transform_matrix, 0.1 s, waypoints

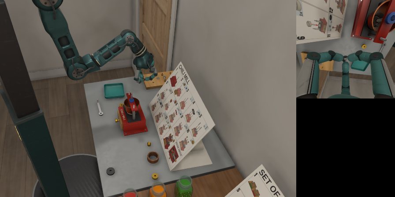R 429 -105 168, -1 -2 -100, -77 64 0, 14, tips 0 -16 136, 13 7 136, -13 7 136. Base. Camera -202 -985 1025, 45 59 -67, 81 -58 3
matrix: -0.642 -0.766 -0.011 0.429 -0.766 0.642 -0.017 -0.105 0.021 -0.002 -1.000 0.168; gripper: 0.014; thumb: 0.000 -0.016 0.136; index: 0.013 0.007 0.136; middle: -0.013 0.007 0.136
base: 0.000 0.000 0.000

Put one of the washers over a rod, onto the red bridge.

matrix: -0.777 -0.630 -0.015 0.376 -0.630 0.777 -0.015 -0.128 0.021 -0.002 -1.000 0.188; gripper: 0.000; thumb: 0.000 -0.013 0.134; index: 0.009 0.004 0.133; middle: -0.009 0.004 0.133
